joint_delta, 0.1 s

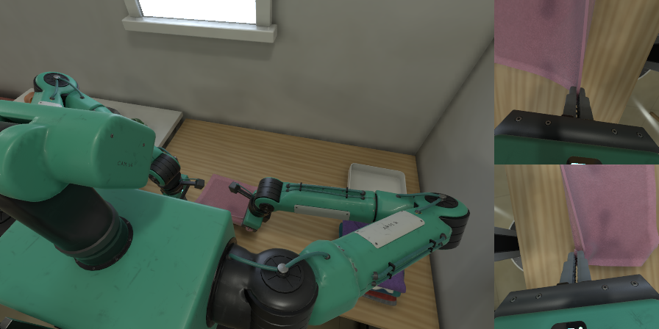R joints 72 50 -101 139 63 -61 2, 342 -100 96, 0 38 -93, 100 0 0, 4. L joints 97 34 -123 138 70 -64 16, 341 121 97, 1 -5 -100, -100 0 -1, 3. Torso joints 630. Base. Camera -28 -255 871, 60 22 -77, 28 -96 -5

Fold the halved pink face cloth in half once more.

R519485496493563497501496 L515511500495570511456497 B500500500
